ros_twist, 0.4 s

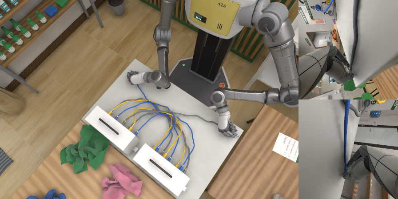R 434 -301 13, -42 -71 -57, 86 -51 0, 9, tips 16 32 134, 17 69 135, 7 47 80, -11 43 72. L 431 390 13, -9 82 -57, -99 -11 0, 9, tips 16 -33 134, 16 -68 136, 7 -47 80, -11 -44 71. Base. Camera 852 227 1252, -25 -26 -93, -56 83 -8

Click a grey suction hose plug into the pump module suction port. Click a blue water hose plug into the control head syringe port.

right_twist: {linear: {x: -0.001, y: 0.002, z: -0.009}, angular: {x: 0.00, y: 0.00, z: 0.00}}
right_gripper: {position: 0.008}
right_thumb: {thumb_x: 0.000, thumb_y: 0.002, thumb_z: 0.000}
right_index: {index_x: -0.001, index_y: -0.002, index_z: 0.000}
right_middle: {middle_x: 0.000, middle_y: 0.000, middle_z: 0.000}
right_ring: {ring_x: 0.000, ring_y: 0.000, ring_z: 0.000}
left_twist: {linear: {x: 0.000, y: -0.001, z: -0.007}, angular: {x: 0.00, y: 0.00, z: 0.00}}
left_gripper: {position: 0.007}
left_thumb: {thumb_x: 0.001, thumb_y: -0.003, thumb_z: 0.000}
left_index: {index_x: -0.001, index_y: 0.008, index_z: -0.003}
left_middle: {middle_x: 0.000, middle_y: 0.000, middle_z: 0.000}
left_ring: {ring_x: 0.000, ring_y: 0.000, ring_z: 0.000}
cmd_vel: {linear: {x: 0.000, y: 0.000}, angular: {z: 0.000}}
